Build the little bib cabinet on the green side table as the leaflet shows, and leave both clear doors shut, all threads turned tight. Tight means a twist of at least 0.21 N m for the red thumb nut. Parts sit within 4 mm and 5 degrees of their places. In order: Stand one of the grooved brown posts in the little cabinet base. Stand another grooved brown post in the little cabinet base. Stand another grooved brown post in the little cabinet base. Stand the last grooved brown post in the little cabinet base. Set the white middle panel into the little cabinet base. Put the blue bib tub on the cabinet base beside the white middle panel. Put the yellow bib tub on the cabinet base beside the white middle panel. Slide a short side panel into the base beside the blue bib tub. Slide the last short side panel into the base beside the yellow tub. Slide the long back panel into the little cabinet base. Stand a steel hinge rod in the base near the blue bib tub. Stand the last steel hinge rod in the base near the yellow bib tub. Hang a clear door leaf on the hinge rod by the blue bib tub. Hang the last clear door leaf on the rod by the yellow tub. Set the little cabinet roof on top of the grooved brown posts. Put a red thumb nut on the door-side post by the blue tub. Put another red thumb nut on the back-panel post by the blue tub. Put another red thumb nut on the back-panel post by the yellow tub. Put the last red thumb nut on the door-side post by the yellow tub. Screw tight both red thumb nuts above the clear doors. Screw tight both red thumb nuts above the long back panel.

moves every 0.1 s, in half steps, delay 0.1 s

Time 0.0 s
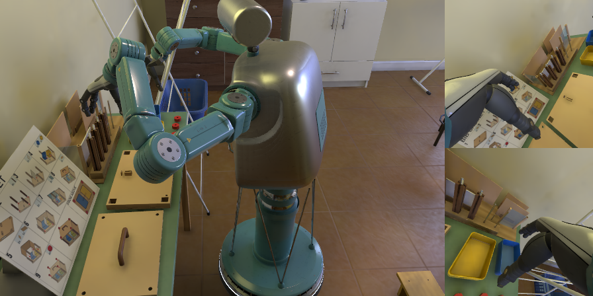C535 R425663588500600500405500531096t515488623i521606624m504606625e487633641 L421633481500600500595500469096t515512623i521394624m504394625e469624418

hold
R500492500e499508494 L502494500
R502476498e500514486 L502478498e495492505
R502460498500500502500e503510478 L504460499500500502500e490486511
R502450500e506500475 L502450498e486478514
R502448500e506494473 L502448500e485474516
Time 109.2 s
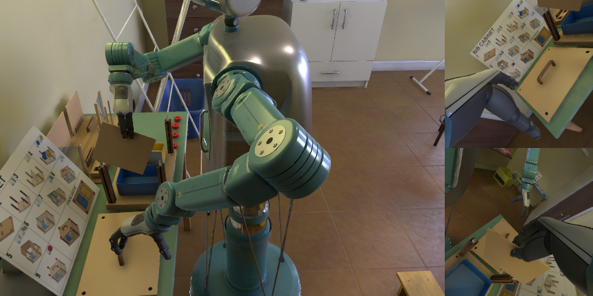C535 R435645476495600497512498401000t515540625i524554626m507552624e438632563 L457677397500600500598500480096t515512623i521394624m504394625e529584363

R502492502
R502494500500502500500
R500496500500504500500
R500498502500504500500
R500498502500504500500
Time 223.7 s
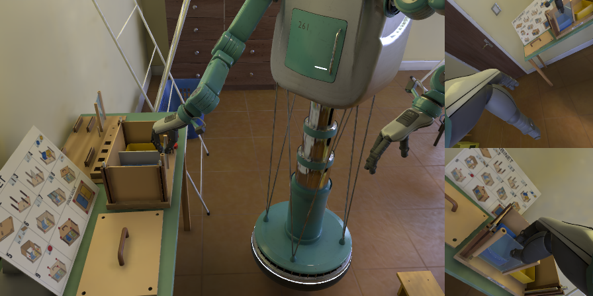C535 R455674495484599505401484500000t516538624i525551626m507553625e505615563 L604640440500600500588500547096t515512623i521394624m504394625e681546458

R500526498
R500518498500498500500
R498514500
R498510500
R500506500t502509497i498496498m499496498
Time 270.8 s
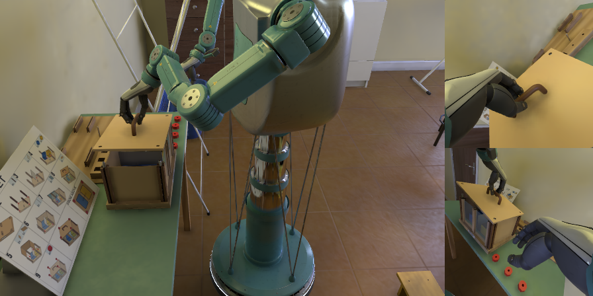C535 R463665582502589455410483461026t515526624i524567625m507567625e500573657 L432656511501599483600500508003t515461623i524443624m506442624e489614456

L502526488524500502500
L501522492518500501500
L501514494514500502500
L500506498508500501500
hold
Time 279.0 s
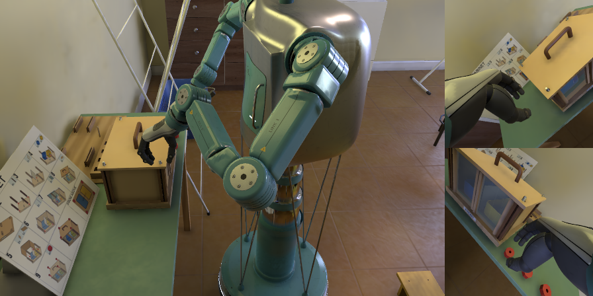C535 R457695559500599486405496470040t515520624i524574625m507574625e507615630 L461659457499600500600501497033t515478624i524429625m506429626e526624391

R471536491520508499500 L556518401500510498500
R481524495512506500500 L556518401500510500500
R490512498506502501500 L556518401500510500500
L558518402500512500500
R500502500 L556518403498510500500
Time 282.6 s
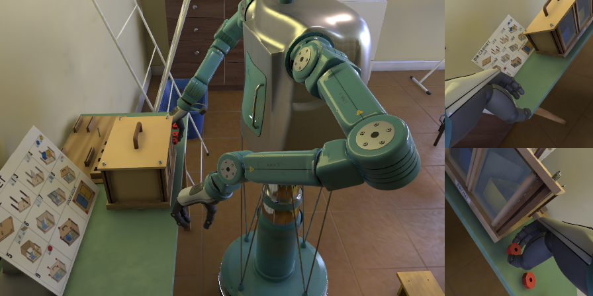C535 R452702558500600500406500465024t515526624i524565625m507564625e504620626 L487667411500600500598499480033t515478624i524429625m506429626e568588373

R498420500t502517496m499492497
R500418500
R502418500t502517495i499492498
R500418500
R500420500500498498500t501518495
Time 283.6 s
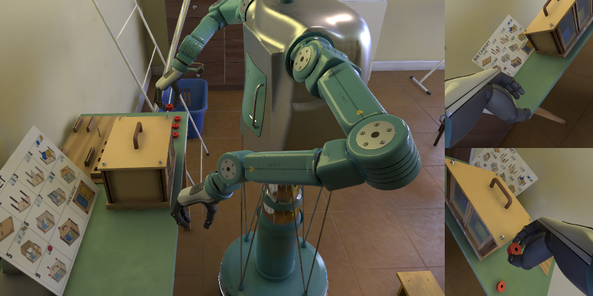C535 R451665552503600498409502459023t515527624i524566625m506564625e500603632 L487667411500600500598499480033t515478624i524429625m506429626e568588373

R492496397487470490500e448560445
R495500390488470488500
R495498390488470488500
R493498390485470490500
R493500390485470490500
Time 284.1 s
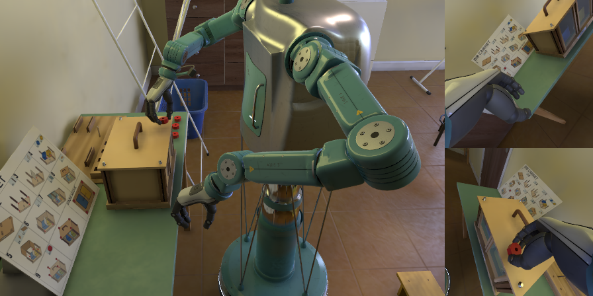C535 R450663524515598490423505436023t515527624i524566625m506564625e486619616 L487667411501600500598499480033t515478624i524429625m506429626e568588373

R493500390488470488500
R493500390488470488500
R493498390485470490500
R495500392485472490500
R493502400487474490500
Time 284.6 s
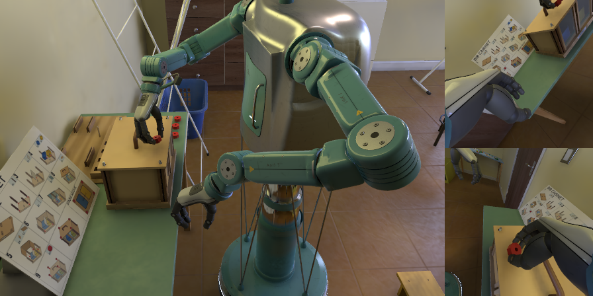C535 R449663492530594484447503415023t515527624i524566625m506564625e472627588 L487667411501600500598499480033t515478624i524429625m506429626e568588373

R493504412489476490500
R497504441493484495500
R499506467496492497500
hold
hold
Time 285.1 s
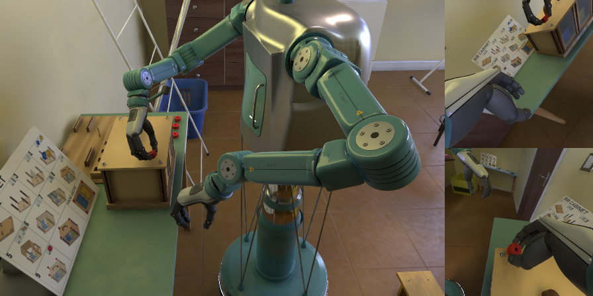C535 R448664478537591484458501409023t515527624i524566625m506564625e468628574 L487667411500600500598499480033t515478624i524429625m506429626e568588373

R500500500
hold
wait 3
R508500501498502502500
R518502503496504501500
R522504503
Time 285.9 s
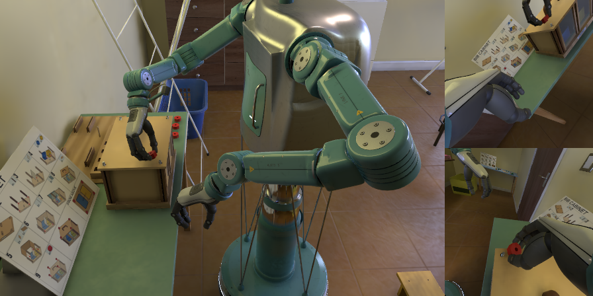C535 R449664478537591483458500409023t515527624i524566625m506564625e469629574 L487667411500600500598499480033t515478624i524429625m506429626e568588373

R520504503496502499500
R512506500498502500500
R504510501
R504508499
R504504499
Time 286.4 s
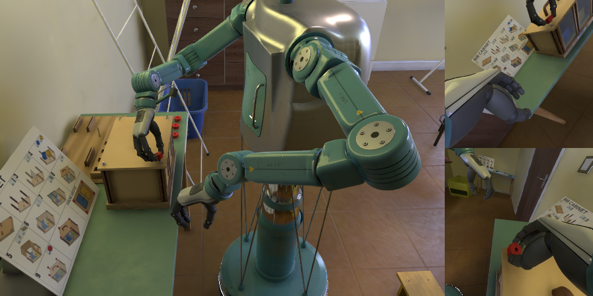C535 R453666478536591480456498410023t515527624i524566625m506564625e471631577 L487667411500600500598499480033t515478624i524429625m506429626e568588373

R507500497500500502500
R507500497501500506500
R509500495508500515500
R509500495512500526500
R509498495515500531500e491490493
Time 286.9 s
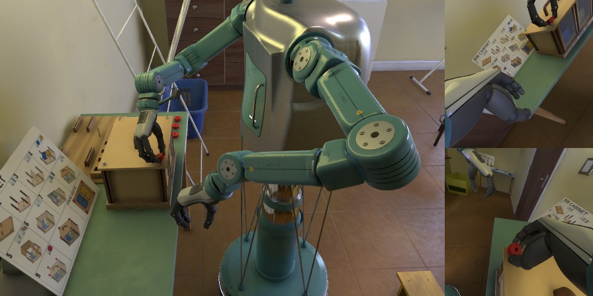C535 R454666477529594483456497410023t515527624i524566625m506564625e471631576 L487667411500600500598499480033t515478624i524429625m506429626e568588373

R507500497515500533500e489490490
R507500497515500533500
R507502497513500530500
R505502497509500520500
R502504500
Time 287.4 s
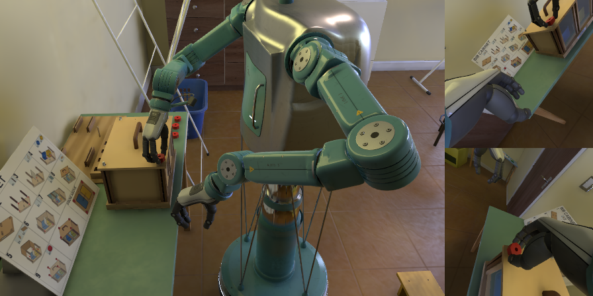C535 R455667477501600496457497410023t515527624i524566625m506564625e470630573 L487667411500600500598499480033t515478624i524429625m506429626e568588373

hold
R500502500
hold
hold
hold
R500500500500544500500t501515496
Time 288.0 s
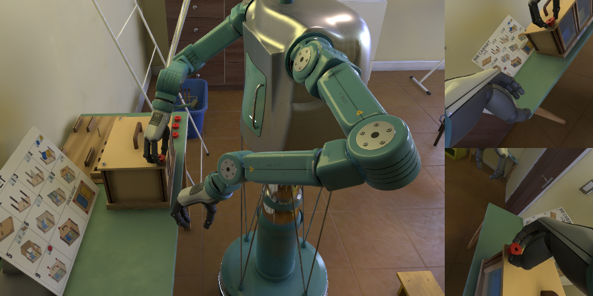C535 R455667477500600497457497410023t515527624i524566625m506564625e470630573 L487667411500600500598499480033t515478624i524429625m506429626e568588373

R500502500500590498500
R500500500498612498500t502514496i499492498m501493497
R500500500498608498500t502510498i499494499m501495498
R500500500498570498500t501504499i500498499m500498499
Rt501500500i500501500m499500500
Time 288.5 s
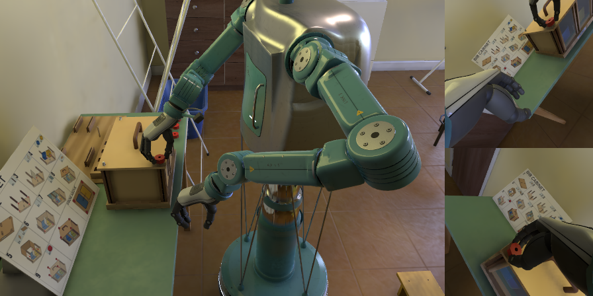C535 R455667477500600496405499468024t513526624i524566625m507565625e479640558 L487667411500600500598499480033t515478624i524429625m506429626e568588373

Rt500499500i500502500m499501500
Rt501499500i500502500m499502500
Rt500498500i500502500m500502500
Rt501494500i500505500m500507500
Rt501493500i500507500m501508500
Rt501495500
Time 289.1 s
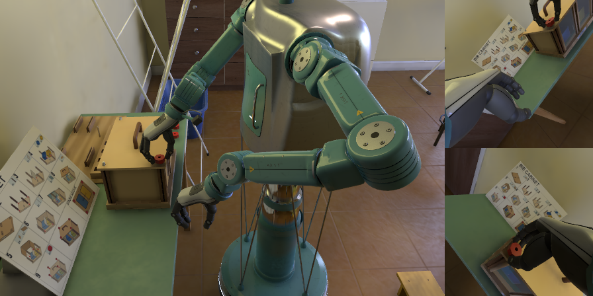C535 R455667477500600496405499470031t514523624i524570625m505569626e479640557 L487667411500600500598499480033t515478624i524429625m506429626e568588373

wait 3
Rt501500500
hold
hold
R500488500
R500474502m500499500
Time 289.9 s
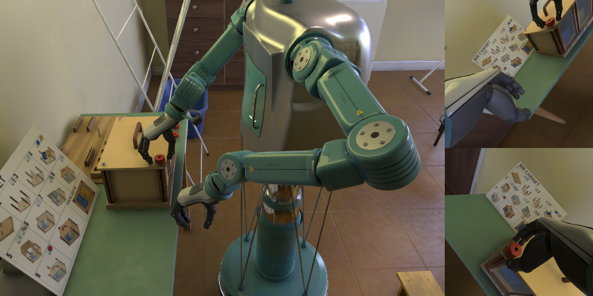C535 R455666477500600496405498470042t515519624i524575625m506575626e479640557 L487667411500600500598499480033t515478624i524429625m506429626e568588373

R500464516502502500500t500501500i500499500
R498462536502504500500e485488520
R498474566500508500500e490494549
R494488590500510500500e500502575
R496500607502512498500e510504591
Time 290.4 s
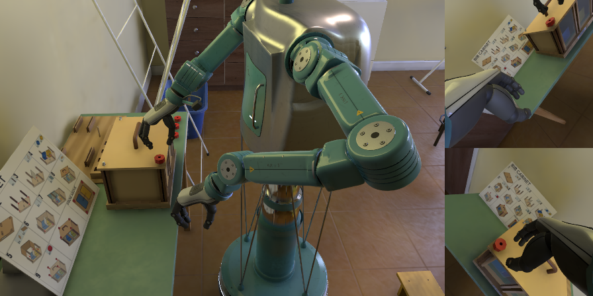C535 R454659490499600497403498475040t515519624i524574625m506574626e477639566 L487667411500600500598500480033t515478624i524429625m506429626e568588373

R495504611502512498500e515500599
R495504613502512500500e520496604
R495504613502512500500e526488605
R495504613502512498500e530480606
R493504610502512498500e536470607
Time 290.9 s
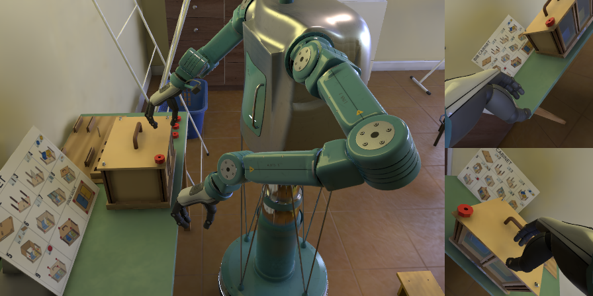C535 R453660517499600498401499484040t515519624i524574625m506574626e481638588 L487667411500600500598500480033t515478624i524429625m506429626e568588373

R493504610502512500500e540460607
R495506611500512500500
R496520607500512498500
R495534596502512498500
R495556586502512500500
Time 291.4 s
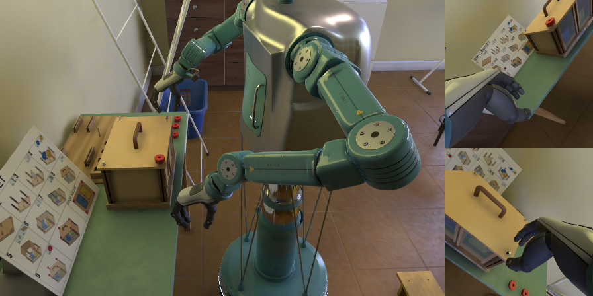C535 R452664548500600498400500496040t515519624i524574625m506574626e496623621 L487667411500600500598500480033t515478624i524429625m506429626e568588373

R494574578502512500500
R497584574502512500500
R497586572502512500500
R497588570500512500500
R497586568500512500500e517490511
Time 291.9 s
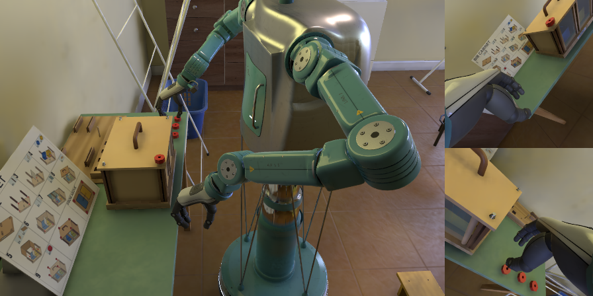C535 R451683566500600500400500506040t515519624i524574625m506574626e505616629 L487667411500600500598500480033t515478624i524429625m506429626e568588373

R497580558502510500500
R497572544502506500500
R500554524500504500500
R500532510
R500514500
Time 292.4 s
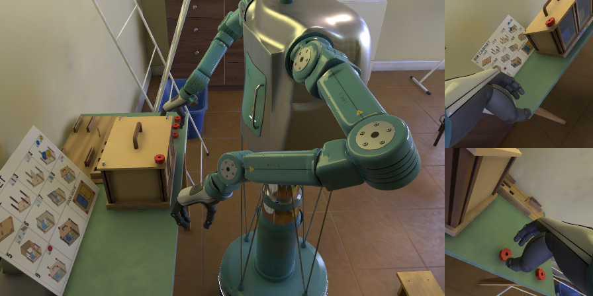C535 R450702578500600500401500513040t515519624i524574625m506574626e509618629 L487667411500600500598499480033t515478624i524429625m506429626e568588373

hold
R500500500
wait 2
R500508500500490500500
R500520500500480500500
R500530500500470500500
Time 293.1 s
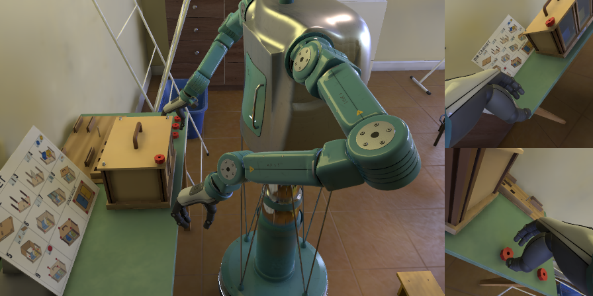C535 R450704578500600500400500508040t515519624i524574625m506574626e509618629 L487667411500600500598499480033t515478624i524429625m506429626e568588373

R498534500500464500500t500502500i500497500m500497500
R498530500500468500500t500504500i500495500m500495500
R500524500500476500500t500504500m500495500
R500512500500486500500t500504500i500495500m500494500
R500504500t500504500i500495500m500494500
